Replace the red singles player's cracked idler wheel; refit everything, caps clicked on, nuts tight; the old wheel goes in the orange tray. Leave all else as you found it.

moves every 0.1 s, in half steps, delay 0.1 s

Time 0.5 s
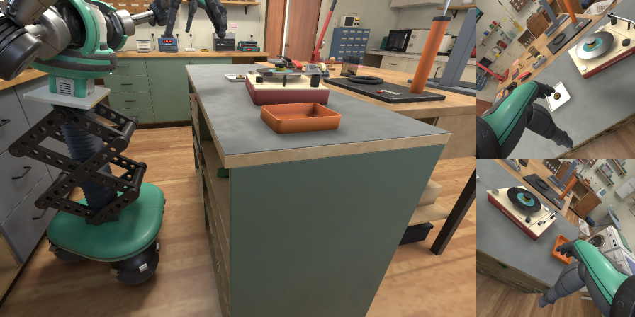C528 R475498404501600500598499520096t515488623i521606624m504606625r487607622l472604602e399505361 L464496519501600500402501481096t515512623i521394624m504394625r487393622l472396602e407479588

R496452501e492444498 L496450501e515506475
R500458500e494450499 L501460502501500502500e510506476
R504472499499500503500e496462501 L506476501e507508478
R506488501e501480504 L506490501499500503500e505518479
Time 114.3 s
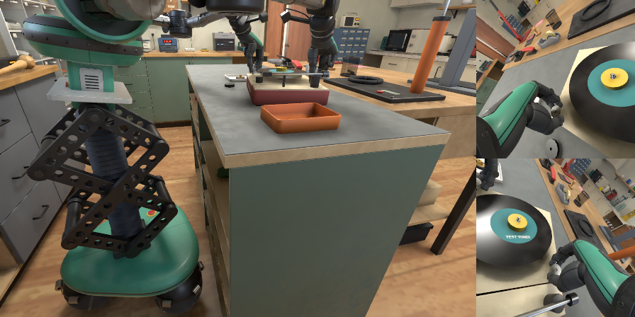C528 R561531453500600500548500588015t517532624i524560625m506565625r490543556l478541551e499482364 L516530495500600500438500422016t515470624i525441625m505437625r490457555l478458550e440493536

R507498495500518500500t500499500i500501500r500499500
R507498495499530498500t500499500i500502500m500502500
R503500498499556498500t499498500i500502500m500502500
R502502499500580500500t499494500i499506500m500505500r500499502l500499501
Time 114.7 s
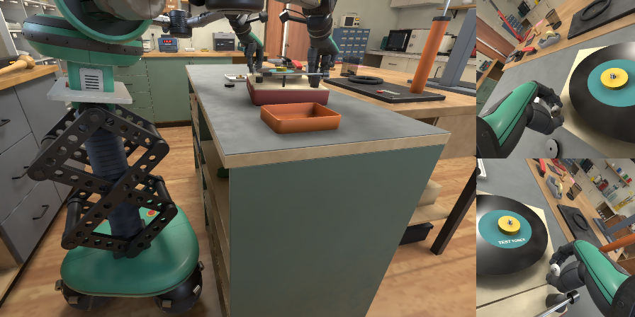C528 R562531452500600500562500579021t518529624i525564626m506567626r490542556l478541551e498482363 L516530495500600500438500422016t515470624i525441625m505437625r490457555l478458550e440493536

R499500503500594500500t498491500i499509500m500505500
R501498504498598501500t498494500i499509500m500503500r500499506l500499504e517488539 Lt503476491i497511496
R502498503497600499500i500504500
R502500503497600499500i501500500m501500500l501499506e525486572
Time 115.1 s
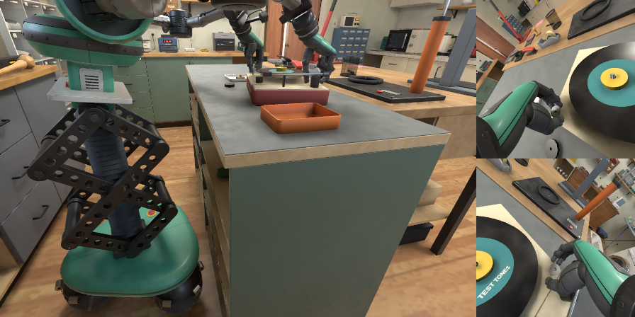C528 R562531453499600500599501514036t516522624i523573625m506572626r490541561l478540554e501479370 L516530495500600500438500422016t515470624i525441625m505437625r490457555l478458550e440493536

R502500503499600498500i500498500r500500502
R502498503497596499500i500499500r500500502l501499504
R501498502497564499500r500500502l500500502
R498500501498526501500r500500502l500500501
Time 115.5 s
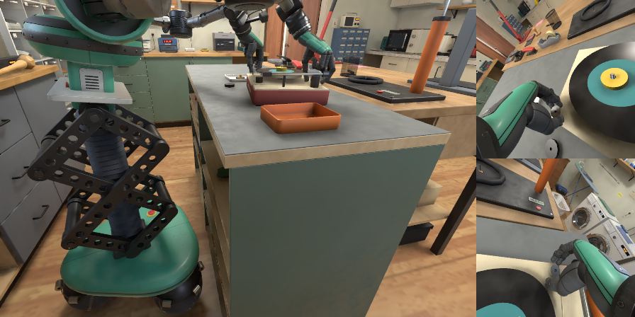C528 R562531453500600501590500457035t516522624i524572625m507572626r490541564l479539559e505478382 L516530495500600500438500422016t515470624i525441625m505437625r490457555l478458550e440493536

Rr500500502
hold
R500500500t499502500i500497500m500497500
Rt499504500i500495500m500494500
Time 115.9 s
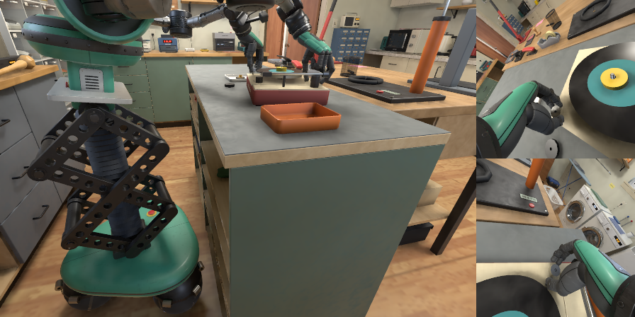C528 R562531453500600500588500452035t516522624i524572625m507572626r490541566l479539559e505479386 L516530495500600500438500422016t515470624i525441625m505437625r490457555l478458550e440493536

Rt500504500i500495500
Rt500504500i500495500m500494500
R500500500500498500500t500504500i500495500m500499500
Rt500504500i500494500
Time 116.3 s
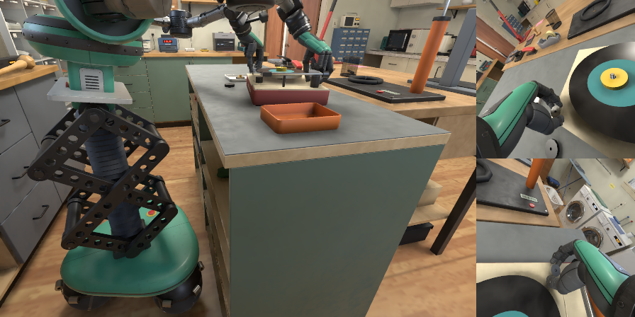C528 R562531453500600500588500452024t515527624i524565626m507567626r490541566l479539559e505479386 L516530495500600500438500422016t515470624i525441625m505437625r490457555l478458550e440493536

R500500500500498500500t500504500i500494500
R499500498500498500500t500499500i500494500
R499500498500494500500t500505499i499498499m500496499
R499500498500462500500t501516495i498494497m499490496r500500498l500500498
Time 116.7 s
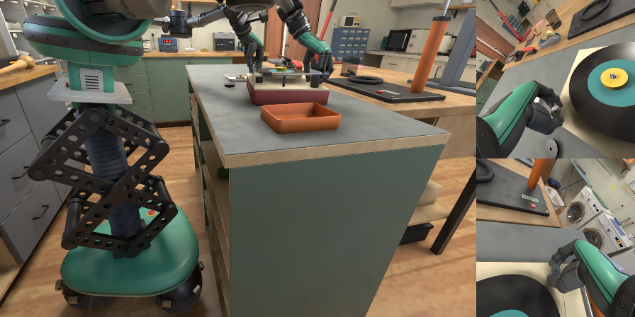C528 R562531453500600500589500455021t515528624i524560626m507567626r490541566l479539559e505479385 L516530495500600500438500422016t515470624i525441625m505437625r490457555l478458550e440493536

R496500498501424502500t502526491i498489495m499486494r500500497l501500497e485494432
R497500495501400502500t502527489i498487495m499486494
R495498493503392501500t501526490m500486495r500500497l501501497
R498498494503392501500r500500497
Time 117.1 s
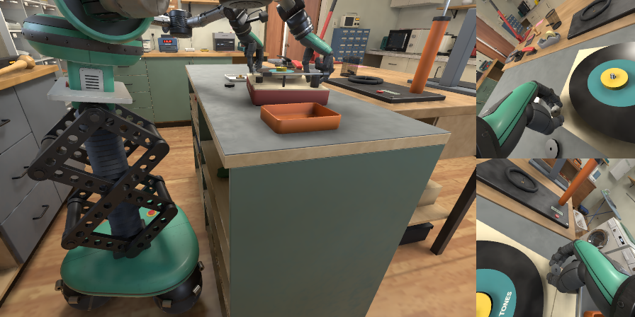C528 R562531453499600499600501507016t518532624i524560625m506565625r491540563l479539557e503478375 L516530495500600500438500422016t516470624i525441625m505437625r490457555l478458550e440493536

R500498493503394501500t499525490i497487495l500500498
R500498493502400499500r499500497l500500498e486506469
R502498492503406498500
R504496492504426499500t498525490r500501497l500501498
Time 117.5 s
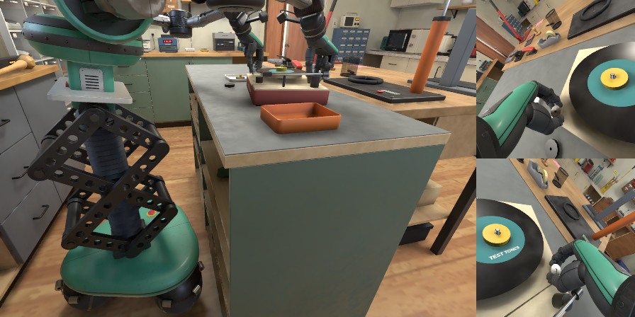C528 R561531453500600499569501572016t518532624i523560625m506565625r490540560l479540554e499481364 L516530495500600500438500422016t516470624i525441625m505437625r490457555l478458550e440493536

R505494494503460501500
R505492494
R504488495t497525490r500501498l500501499
Lt502476491i497512496
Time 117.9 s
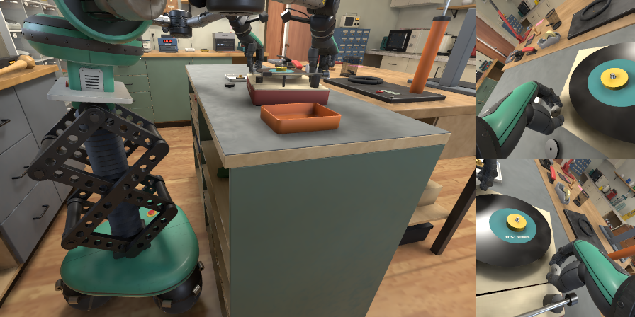C528 R561531453499600500548500588016t518532624i523560625m506565626r490541557l479541552e499482364 L516530495500600500438500422016t516470624i525441625m505437625r490457555l478458550e440493535

hold
R505488494
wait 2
R505494494t496524491i498486495m499486494r499501500
R505498494
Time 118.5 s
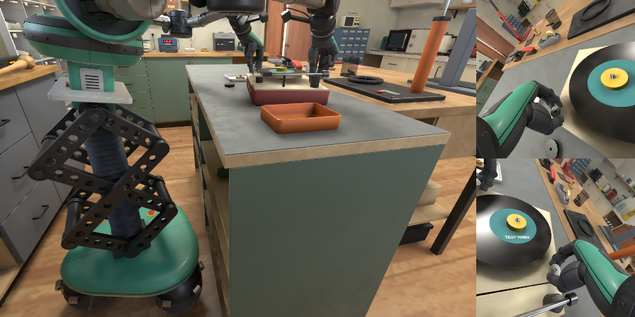C528 R561531453499600500548500588016t517532624i523560625m506565626r490542556l478542551e499482364 L516530495500600500438500422016t515470624i525441625m505437625r490457555l478458550e440493536

R505500494
hold
hold
R505498494500504500500t497513496i499494498m500493497
R505498494500510500500t500501500i500501500m500500501
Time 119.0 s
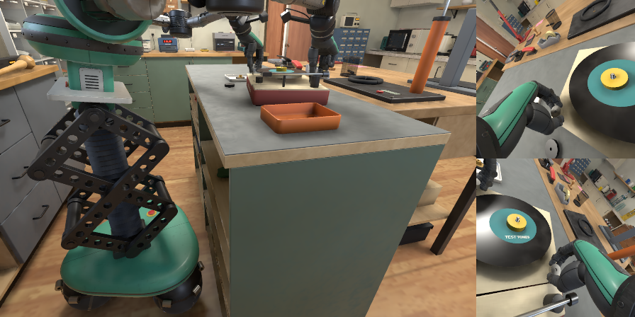C528 R561531453500600500548500588016t517532624i524560625m506565626r490543556l478542551e499482364 L516530495500600500438500422016t515470624i525441625m505437625r490457555l478458550e440493535

R505498497500518500500t500499500m500501500
R505500497499530498500t500499500i500501500m500501500
R503500498497554499500t499498499i500501499m500502499
R500500500498576501500t499498500i499502500m500502500e503480508
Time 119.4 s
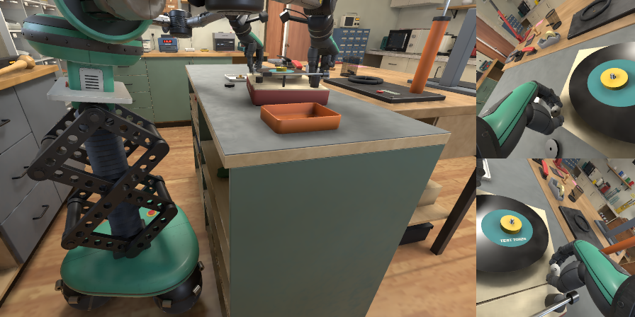C528 R562531452500600500562500578021t517529624i525563626m506567626r490543556l478542551e498481363 L516530495500600500438500422016t515470624i525441625m505437625r490457555l478458550e440493535

R499500503500590500500t499493500i499509500m500507500r500499502l500499501
R502498503499596498500i499510500m500504500r500498506l501497503
R502500503499600498500t499495500r500500505l501498505
R501500504499600498500i500502500r500499503l500499503e526490570 Lt502476491i496513495
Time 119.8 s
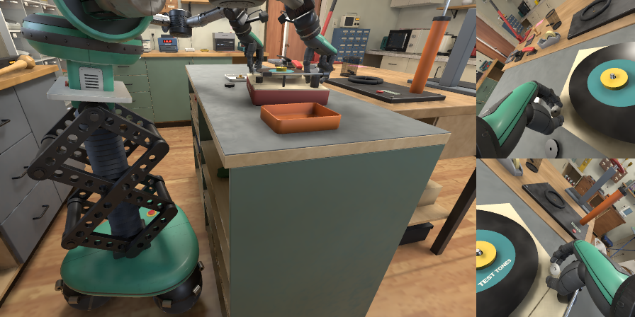C528 R562531452500600500594500534033t516524624i524571626m506573626r490541559l478540553e500479367 L516530495500600500438500422016t515470624i525441625m505437625r490457555l478458550e440493535

R501500504498600501500i500499500r500500502l500500502
R502498503498598501500i500498500r500500502l500500502
R501498504498568501500r500500502
R498500501498530501500r500500502l501500502
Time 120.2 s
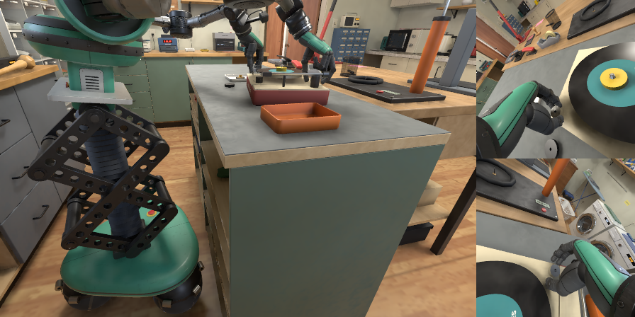C528 R563531453500600501593500464036t516522624i524572625m506573626r490541563l478539556e505478382 L516530495500600500438500422016t514470624i523441625m505437625r490457555l478458550e440493536

Rr500500502l501500502
Rr500500502
R498500501t500501500i500498500m501497499r500499501l500500501
Rt500504500i500495500m501494499r500499501
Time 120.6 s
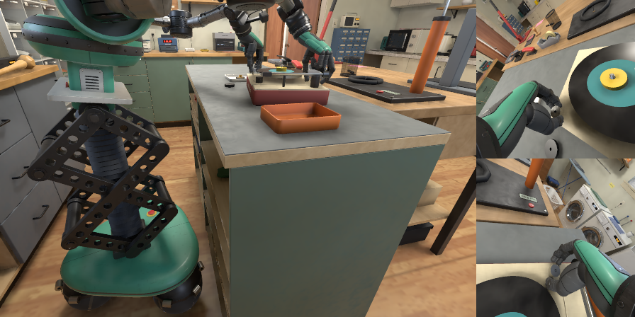C528 R562531453500600500588500452035t515522624i524572625m506573626r490541565l479539559e505478386 L516530495500600500438500422016t514470624i523441625m505437625r490457555l478458550e440493536

R498500501500498500500i500495500
Rt499504500i500495500m500495500
Rt499503500i500495500m500496500
R499498498500498500500t500503500i500495500m500498500
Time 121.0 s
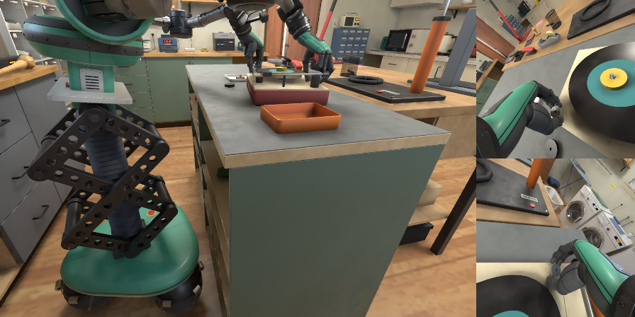C528 R562531454500600500588500453025t515526624i524566625m507566625r490540566l478539559e505478386 L516530495500600500438500422016t514470624i523441625m505437625r490457555l478458550e440493536

Rt500504500i500495500m500501500
R500498500500498500500t500504500i500495500
R500500500500496500500t500504500i500499500
R499500498500466500500t501505499i499496499m499496499r500500499e494494470
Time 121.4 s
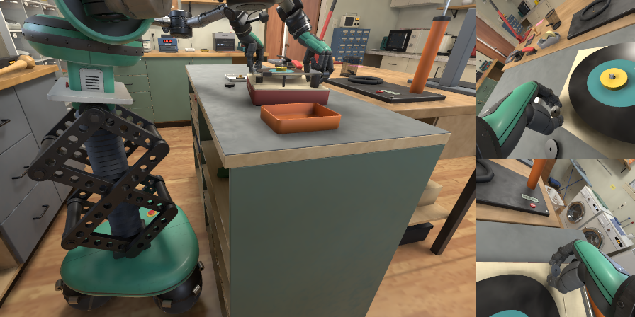C528 R562531453500600500589500454020t515529624i524561626m507567625r490540566l478539559e505478386 L516530495500600500438500422016t514470624i523441625m505437625r490457555l478458550e440493536

R496500498500428500500t501511497i498493498m499493498r500500497l501500498
R495498496503402501500t501516495i498491497m499491497
R495500493503392501500t500518494i498490496m500491497r500500497l501501497
R497500492503392501500t500520492i498488495m500490496r500500497e473508424
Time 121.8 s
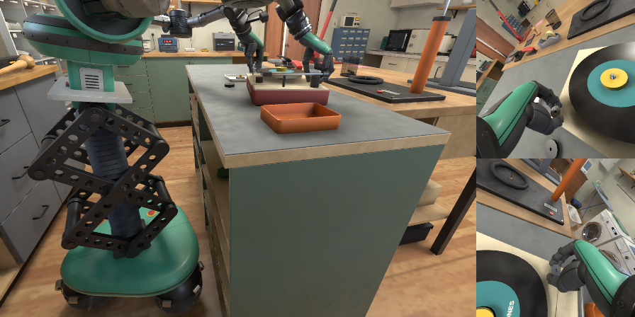C528 R562531454500600500600500495017t517531624i524561626m506565625r490540564l479539558e503478375 L516530495500600500438500422016t514470624i523441625m505437625r490457555l478458550e440493535

R497498492502394499500t499523491i498487495m500489495l501500498e477504445
R500498493502400499500t499524490i498486495m500488495r500500497l500500498
R503498491503404501500l500500498
R504496492503420501500t498523491i497488495r500501497l500500498
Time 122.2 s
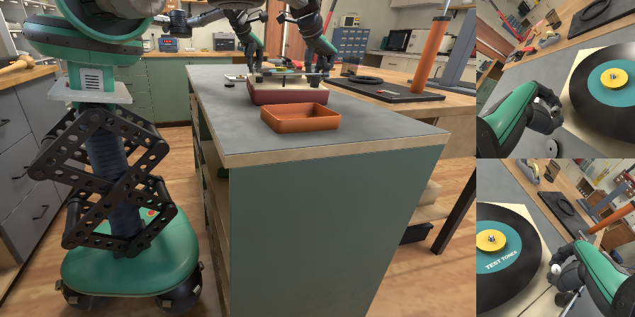C528 R561531453500600499570501571014t518533623i524559625m506565625r490540560l479540555e499481364 L516530495500600500438500422016t514470624i523441625m505437625r490457555l478458550e440493535

R505492494502456499500m500487495r500501497l500501498
R505490494502486499500
R505488494
R505486494t497523491r500501499l500501499
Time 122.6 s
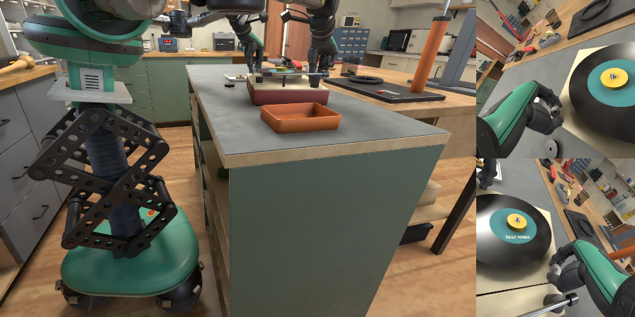C528 R561531453500600500548501588015t518533624i524559625m506565625r490541558l479540552e499482364 L516530495500600500438500422016t514470624i523441625m505437625r490457555l478458550e440493535

hold
hold
R507492495t497522491r500501499l500501499
R507498495
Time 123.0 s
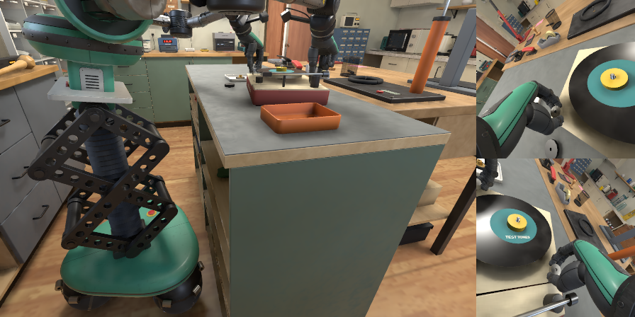C528 R561531453499600500547501588015t517533624i524560625m506566625r490542557l478541552e499482364 L516530495500600500438500422016t514470624i523441625m505437625r490457555l478458550e440493535

hold
hold
hold
R505498494500504500500t498512496i499494498m500493497
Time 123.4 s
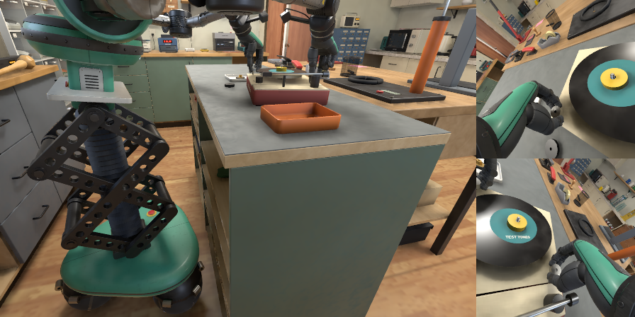C528 R561531453500600500548500588015t517533624i524559625m506565625r490542556l478542551e499482364 L516530495500600500438500422016t514470624i523441625m505437625r490457555l478458550e440493535

R507498495500510500500t500501500i500501500m500500501
R507498495500518500500t500499500m500501500
R505498497499530498500t500499500i499501500m500502500
R503498498499554498500t499498500i499501500
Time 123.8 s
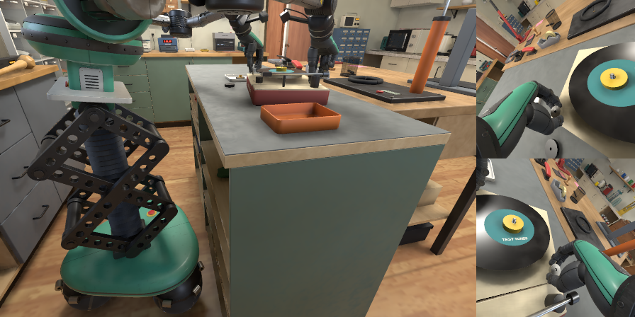C528 R561531453499600500555500583018t518531624i525562625m507567626r490542556l478542551e499482364 L516530495500600500438500422016t514470624i523441625m505437625r490457555l478458550e440493535

R503498498500578500500t499498500i499502500m500503500e501484502
R501500502500592500500t498492500i499509499m500507500r500500503l500498503
R501500504497596499500i499510499m500504500r500499504l500499503
R501498504497598499500m500501500r500497504l500499503e521484556
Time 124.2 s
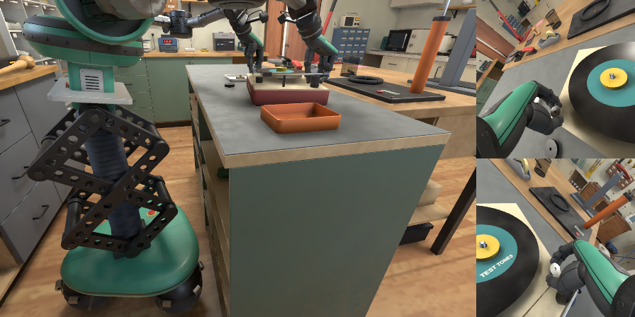C528 R562531452500600500591500542030t517525624i524568625m507572625r490542558l478541552e499479365 L516530495500600500438500422016t514470624i523441625m505437625r490457555l478458550e440493536

R502496503499600498500t499498500i500502500r500498505l501498504
R502496503499600498500r500500504
R502502503498598501500i500498501r500500504l501499503e521498587
R501500504498568501500
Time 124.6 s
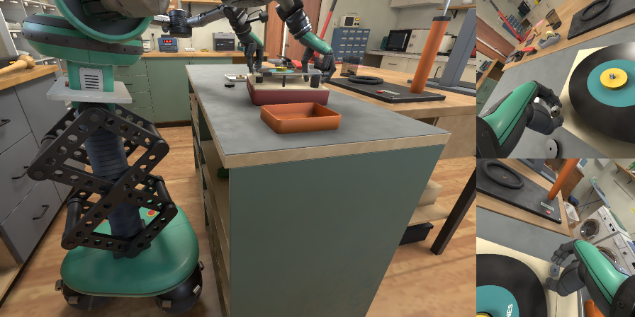C528 R562531453500600501596500472035t516522624i523573625m507572625r490540563l479539557e504477378 L516530495500600500438500422016t514470624i523441625m505437625r490457555l478458550e440493535

R499498503497530499500r500500502l500500502
R497498499
Rl500500502
hold
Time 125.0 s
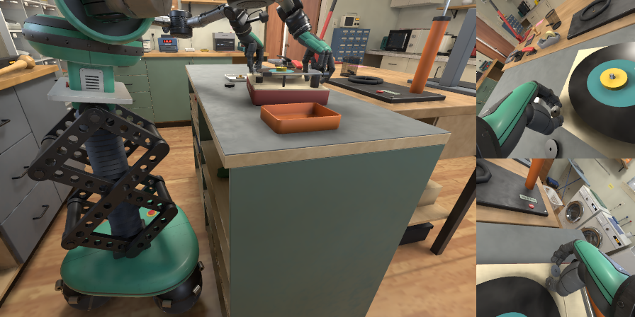C528 R563531453501600500588499452035t516522624i523572626m507572625r490540566l479539559e505477386 L516530495500600500438500422016t514470624i523441625m505437625r490457555l478458550e440493535

hold
Rt499504501i500494500m500495500
hold
R500500500501498502500t500505500i500494500m500495500
Rt500506500i500493500m500495500
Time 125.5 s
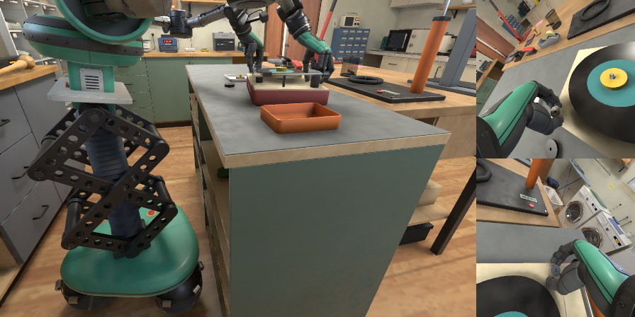C528 R562531453500600500588500452028t515524625i523567626m507568625r490540566l479539560e505477386 L516530495500600500438500422016t514470624i523441625m505437625r490457555l478458550e440493536

R499498498500498500500t500506500i500494500m500499500
R497498499t500501500i500493500
R498500501500498500500t500506499i500496499m500496499
R500500500500492500500t501515495i499492497m499490497r500500498l500500498
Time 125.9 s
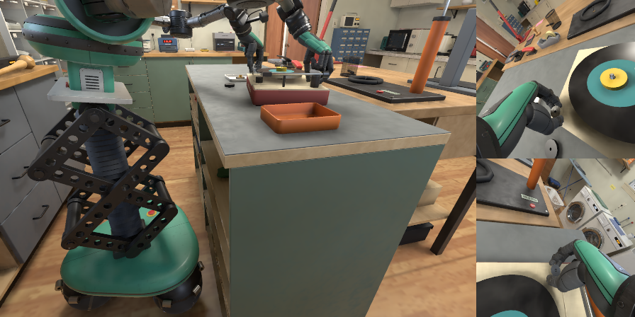C528 R562531453500600500589500453021t515528625i524562626m507567626r490540566l479539560e505477386 L516530495500600500438500422016t514470624i523441625m505437625r490457555l478458550e440493536

R497500499500458500500t502522493i498490496m499488496r500500497l501500497
R496500498501420502500m499488495e484498426
R495498493503398501500t501522493i498491497m500487495r500500497l501501497
R495498493503392501500t500524491i498489496m500486494r500500497
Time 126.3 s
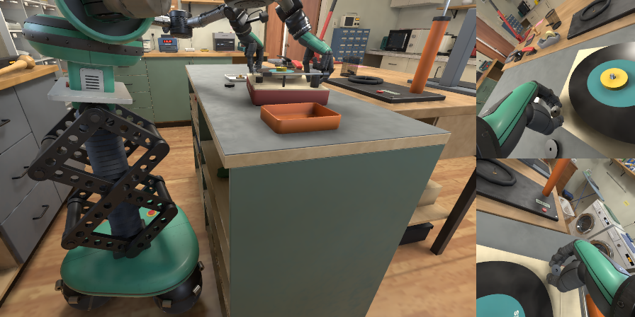C528 R562531454500600499598500481016t517531624i524559625m506565625r491540563l479539557e504477379 L516530495500600500438500422016t514470624i523441625m505437625r490457555l478458550e440493535

R497500492503394501500t499526490i498487495m500485494l500500498
R498498494502396499500t498527489r499500497l500500498e478510447
R502498492502400499500m500484493l500500498
R503498491502406499500r500501497l500501498
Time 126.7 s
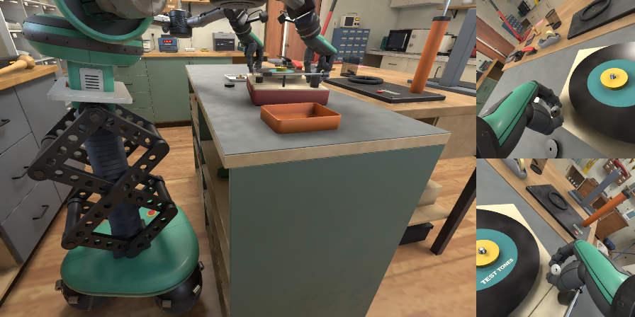C528 R561531453500600499585501553015t518532624i524558625m506565626r490540560l479540555e499479365 L516530495500600500438500422016t514470624i523441625m505437625r490457555l478458550e440493536

R506496491503428501500
R506494491503464501500t497524490m498483493r500501498l500501498
R507492493502490499500
R507490493
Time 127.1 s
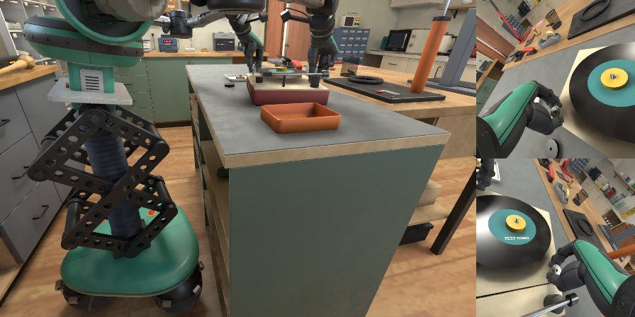C528 R561530453499600500548500588013t519533624i524557625m507565626r490541557l479541552e499482364 L516530495500600500438500422016t514470624i523441625m505437625r490457555l478458550e440494536

R507490493t496524490r500502499l500501499
hold
hold
Rt495523491i497490496m500482492
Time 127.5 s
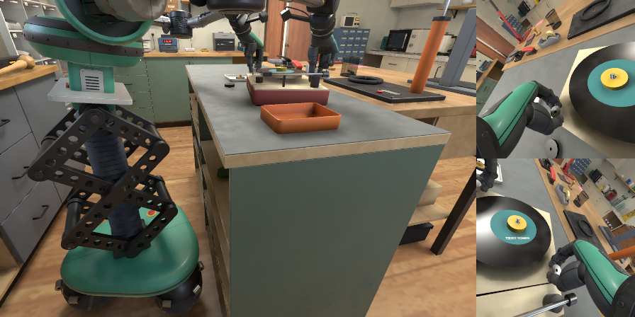C528 R561530453500600500548500588013t519533624i524557625m506566626r490543556l478542551e499482364 L516530495500600500438500422016t514470624i523441625m505437625r490457555l478458550e440494536

hold
R507498493
R507504493t494524490
R507506493
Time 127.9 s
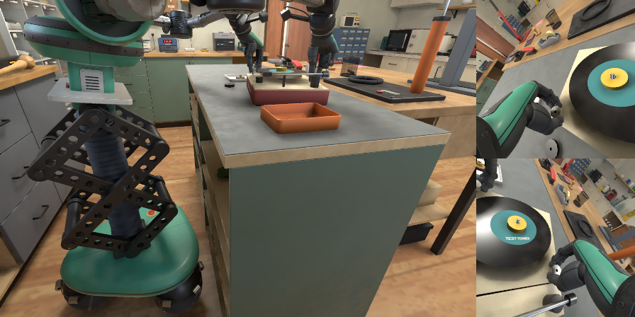C528 R561530453500600500548500588013t518533624i523557625m507565626r490543556l478542551e499482364 L516530495500600500438500422016t514470624i523441625m505437625r490457555l478458550e440494536

hold
hold
Rt497518493i499493497m499486494
Rt499506498i500498499m500495498
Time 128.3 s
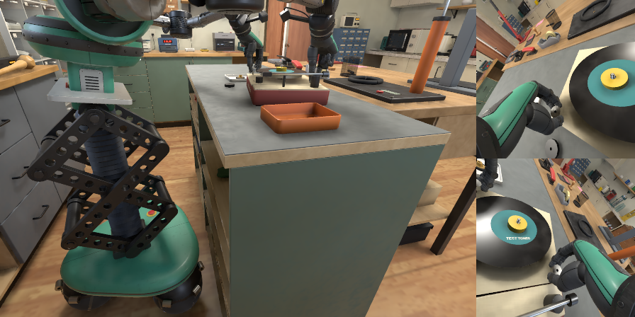C528 R561530453500600500548500588013t516533624i523557625m507566626r490543556l478542551e499482364 L516530495500600500438500422016t514470624i523441625m505437625r490457555l478458550e440494536

R510504493t500499500i500501500m500501500
Ri499501500m500501500
Rt499499500i499501500m500502500
Rt498498500i499502500m500502500
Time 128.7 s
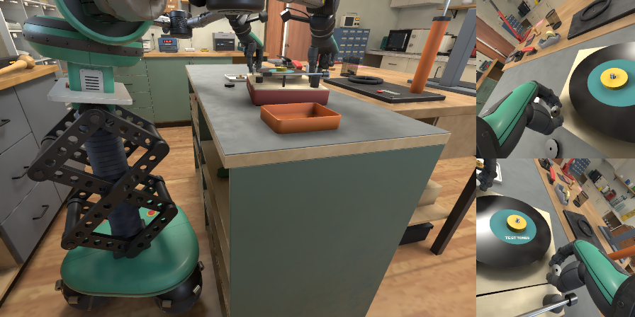C528 R561530453500600500548500588017t518531624i524559625m507567626r490543556l478542551e499482364 L516530495500600500438500422016t514470624i523441625m505437625r490457555l478458550e440494536

Rt497495500i500507500m500505500r500499501l500499501
Rt497491500i500513500m500506500r500499502
Ri500512499m499503499r500498506l501498505
Rt499496500i500507500m499500499r500499504l501499504
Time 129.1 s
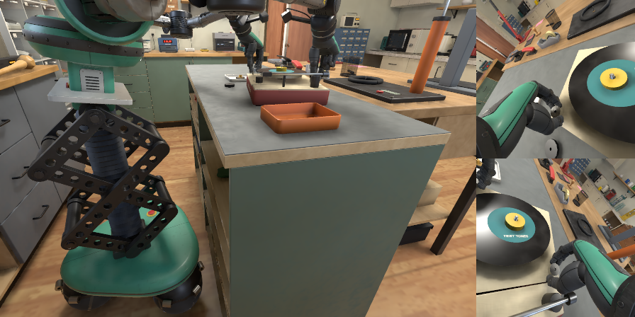C528 R562531452500600500548500588032t516524624i524570625m507573626r490542557l478541552e499482364 L516530495500600500438500422016t514470624i523441625m505437625r490457555l478458550e440494536

Ri500501500l501499506
Ri500498501r500498503
R502500499r500498503l500499503
Rr500499503
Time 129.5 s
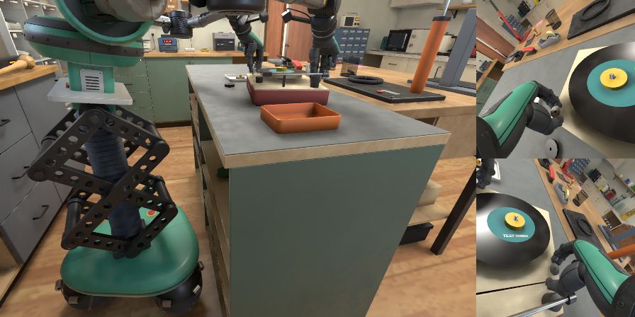C528 R562531452500600500548500588036t515521624i524573625m506572625r491541561l479540558e499482364 L516530495500600500438500422016t514470624i523441625m505437625r490457555l478458550e440494536

R503500501l500500501
R503502501r500500502
Rr500501501
Rr500501501
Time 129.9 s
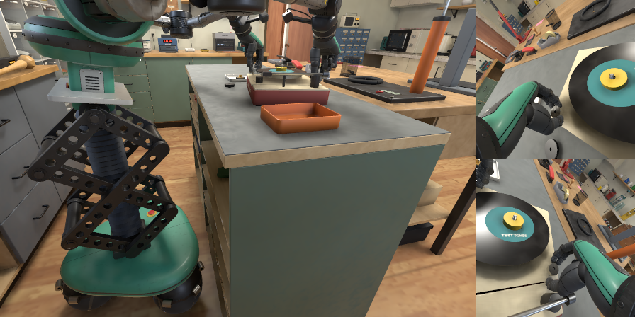C528 R563531452500600500548500588036t515521624i524572626m506572625r491539565l479539559e499482364 L516530495500600500438500422016t514470624i523441625m505437625r490457555l478458550e440494536

R500500500
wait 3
R499500498500498500500t500505500i500494500m500495500
hold
Ri500494499m500495500
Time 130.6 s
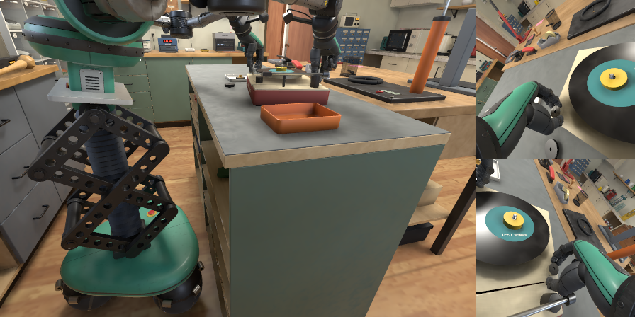C528 R563531452500600500547500588030t515524624i524569626m506570625r491540566l479539559e499482364 L516530495500600500438500422016t514470624i523441625m505437625r490457555l478458550e440494536

R500500500t500504500i500493499m500495500
R500500500500498500500m500495500
Rt500504500i500501500m500495500
R500500500500498500500t500499500m500495500
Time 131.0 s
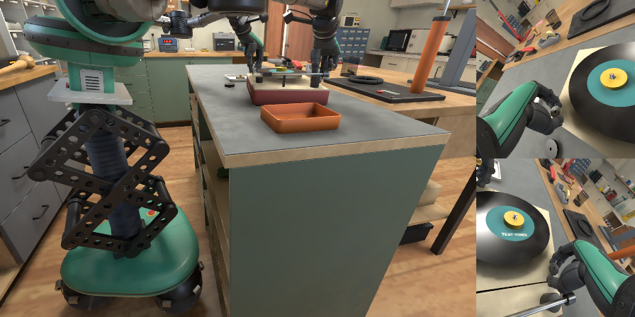C528 R563531452500600500547500588022t515527624i524564625m506563625r491540566l479539559e499482364 L516530495500600500438500422016t514470624i523441625m505437625r490457555l478458550e440494536

R500500500500492500500m500495500
R500498500500460500500t500507499i499496500m500498499e508500519
R499498498500432500500t501517496i499491498m500495497r499500498l500500498
R500494500500444500500t502523492i498487496m500492495r500500497l501500497
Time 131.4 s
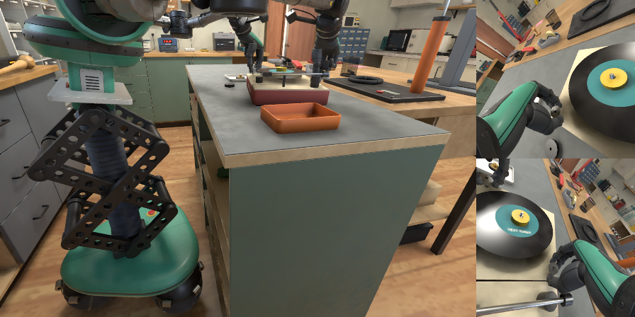C528 R563531452500600500523500597018t515530624i524565626m506561625r490540565l479539559e501483368 L516530495500600500438500422016t514470624i523441625m505437625r490457555l478458550e440493536

R500494500500474500500t503523491i498486495m500489494r500500497
R497490499t503524491i498485495m499488494r500500497l501501497
R497490499m499489495r500500497
Rt504525491r500500497l500500498
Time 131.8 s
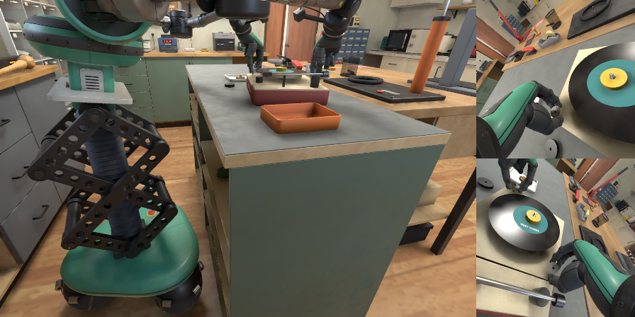C528 R563530452500600500511500599016t514531624i524564625m506560624r490540562l479540556e502483371 L516530495500600500438500422016t514470624i523441625m505437625r490457555l478458550e440493536

Rr500500497l500500498
Rl500500498
Rt504525490r500501498l500501498
R499496498
R499488498 L499490498
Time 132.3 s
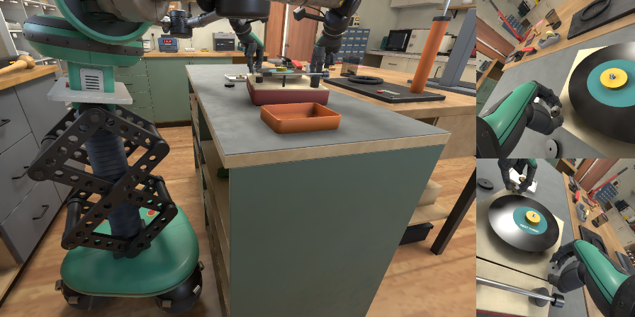C528 R563530452500600500511500599016t515531624i524564625m506560624r490540558l479540553e502483371 L516530495500600500438500422016t514470624i523441625m505437625r490457555l478458550e440493536

R497478499500502500500r499501499l500501499 L497480499
R489472498500510500500 L490470500
R481472496500522500500 L479466502500496500500e495476511
R466476492500538500500i497485495r500501499 L456474506499490498500e484466526
